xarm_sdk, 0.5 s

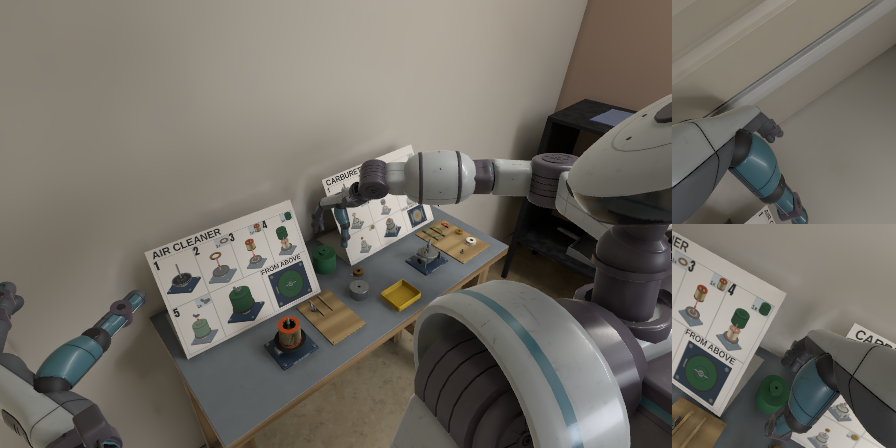R 800 110 154, -6 15 -99, 93 38 0, 94, tips 21 1 153, 34 115 155, 9 115 155. L 274 625 563, 95 -31 6, -30 -95 -11, 119, tips 21 13 152, 30 -130 154, 6 -130 154. Base. Camera -160 453 914, 76 -29 -58, -36 -93 -1
right.set_servo_cartesian([799.5, 110.5, 154.1, -179.9, -9.4, 112.3])
right.set_gripper_position(670)
right.move_thumb(21.2, 0.8, 153.2)
right.move_index(33.8, 115.0, 155.0)
right.move_middle(9.5, 114.9, 154.8)
left.set_servo_cartesian([273.8, 624.9, 562.7, -62.1, -83.1, -135.5])
left.set_gripper_position(850)
left.move_thumb(21.4, 13.5, 151.9)
left.move_index(29.9, -129.6, 153.6)
left.move_middle(5.8, -130.1, 154.5)
base.move(0.0, 0.0, 0.0)

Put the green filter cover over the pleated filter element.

right.set_servo_cartesian([830.2, 116.8, 143.5, -180.1, -8.0, 112.8])
right.move_thumb(21.3, 0.2, 153.2)
right.move_index(33.8, 115.2, 154.9)
right.move_middle(9.5, 115.1, 154.9)
left.set_servo_cartesian([273.6, 625.4, 562.4, -61.6, -83.1, -136.0])
base.move(0.0, 0.1, 0.0)
